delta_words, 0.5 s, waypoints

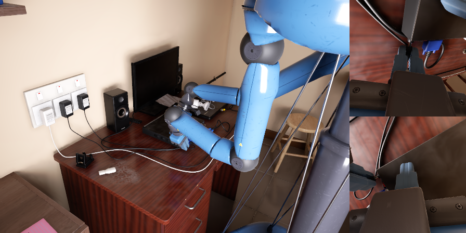R 12 655 1052, -37 89 -27, -59 0 80, 0. L 70 684 982, 26 90 35, 52 -44 73, 8. Base. Camera 708, 2 48 88, 100 -3 0

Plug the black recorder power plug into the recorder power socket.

R right 1 down 7 tipaway 0 L up 1 away 4 tipaway 0 close 8 B500500500
